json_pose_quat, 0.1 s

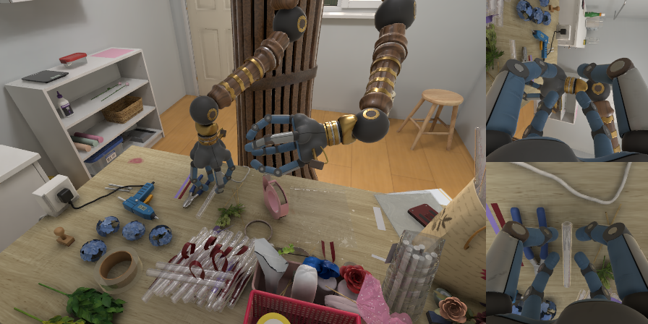R 215 -441 756, 0 0 -100, 100 0 0, 45, tips 0 -33 178, 32 0 179, 0 32 178, -33 0 179. L 379 -364 978, -48 -84 -26, 52 -51 68, 52, tips 0 36 179, 35 0 179, 0 -35 179, -36 0 178. Camera 868 -619 1361, -72 32 -61, 43 90 -3
{"right": {"position": [0.215, -0.441, 0.756], "rotation": [0.001, -0.708, -0.707, -0.001], "gripper": 0.045, "thumb": [0.000, -0.033, 0.178], "index": [0.032, 0.000, 0.179], "middle": [0.000, 0.032, 0.178], "ring": [-0.033, 0.000, 0.179]}, "left": {"position": [0.379, -0.364, 0.978], "rotation": [0.482, 0.787, 0.104, -0.371], "gripper": 0.052, "thumb": [0.000, 0.036, 0.179], "index": [0.035, 0.000, 0.179], "middle": [0.000, -0.035, 0.179], "ring": [-0.036, 0.000, 0.178]}}

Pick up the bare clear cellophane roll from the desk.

{"right": {"position": [0.215, -0.441, 0.743], "rotation": [0.000, -0.708, -0.707, 0.000], "index": [0.033, 0.000, 0.179], "middle": [0.000, 0.032, 0.179]}, "left": {"gripper": 0.051, "thumb": [0.000, 0.037, 0.179]}}
